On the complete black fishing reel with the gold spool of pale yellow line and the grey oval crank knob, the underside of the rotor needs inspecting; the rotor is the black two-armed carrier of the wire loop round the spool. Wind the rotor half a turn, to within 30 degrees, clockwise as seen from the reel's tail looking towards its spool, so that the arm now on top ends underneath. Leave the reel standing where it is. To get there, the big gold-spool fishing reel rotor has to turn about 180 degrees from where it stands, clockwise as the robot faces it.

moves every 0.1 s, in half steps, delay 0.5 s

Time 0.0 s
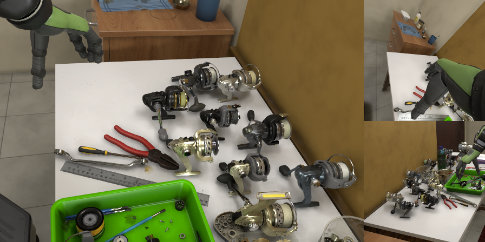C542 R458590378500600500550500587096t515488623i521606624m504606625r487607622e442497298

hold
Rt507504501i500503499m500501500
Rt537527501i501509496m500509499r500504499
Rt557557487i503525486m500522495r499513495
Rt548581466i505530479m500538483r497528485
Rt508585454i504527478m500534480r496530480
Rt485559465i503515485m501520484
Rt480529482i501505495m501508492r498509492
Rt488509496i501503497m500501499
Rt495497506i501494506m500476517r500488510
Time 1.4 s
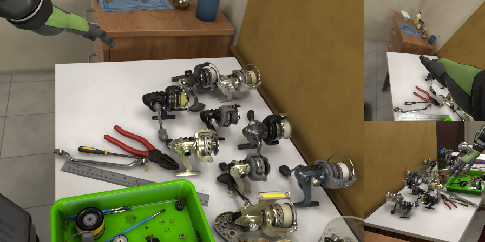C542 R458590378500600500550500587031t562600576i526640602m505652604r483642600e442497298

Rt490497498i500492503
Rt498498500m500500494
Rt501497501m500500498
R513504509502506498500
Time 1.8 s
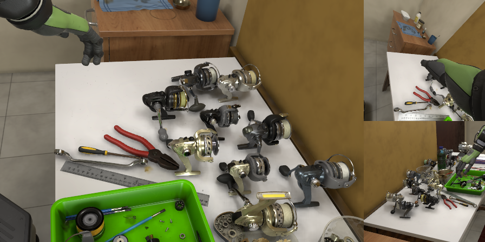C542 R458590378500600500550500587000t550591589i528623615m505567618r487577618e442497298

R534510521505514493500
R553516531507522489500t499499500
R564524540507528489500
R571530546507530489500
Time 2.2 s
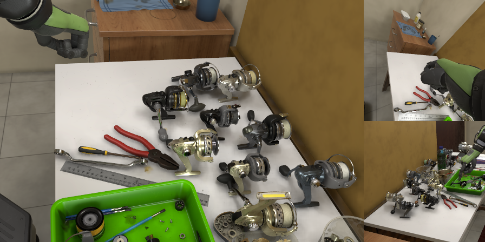C542 R458590378500600500550500587000t533581593i529610621m506540565r490538559e442497298

R573532549505530491500
R575536551503532494500
R577540553502530496500
R577540553500528498500
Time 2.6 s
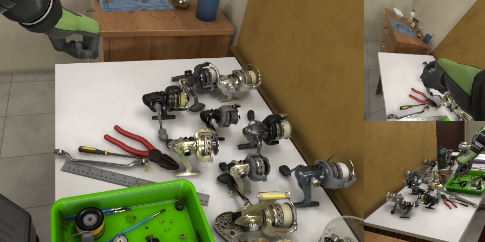C542 R464591382504600503558495582000t533578594i529610621m506540564r490538559e438504299

R573538549498526500500
R560530539496522502500
R543518526496516502500
R523508512
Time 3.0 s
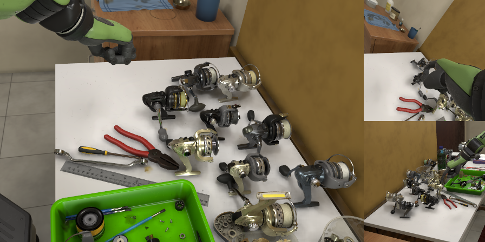C542 R479598391511599505574488567000t533578594i529610621m506540564r490538559e431522310

R510502503
hold
hold
hold
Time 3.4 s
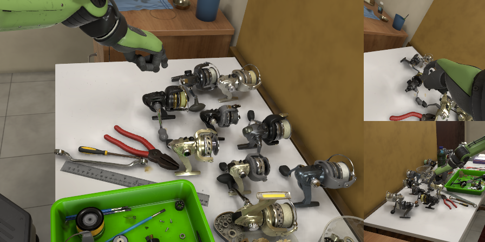C542 R493607401511599502585490552000t533578594i529610621m506540564r490538559e430534328

hold
R497512508505508506500
R495524515507518509500
R492530521509520513500
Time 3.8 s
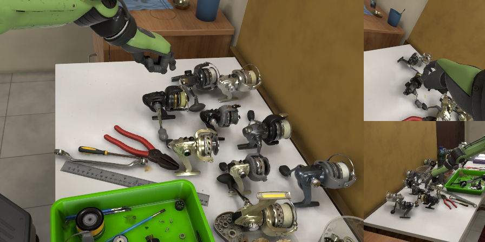C542 R496608402511599500587490549000t533578594i529610621m506540564r490538559e431536333

R492530521509520513500
R495536513505516512500
R498538502499512510500
R503522488496506504500
R506500477494500499500
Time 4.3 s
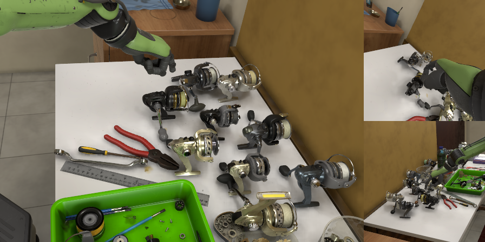C542 R496610404507600503590492544000t533578594i529610621m506540564r490538559e430537335

R509492467494496497500
R509496465494498497500
R509504465494500499500
R507510469494502501500
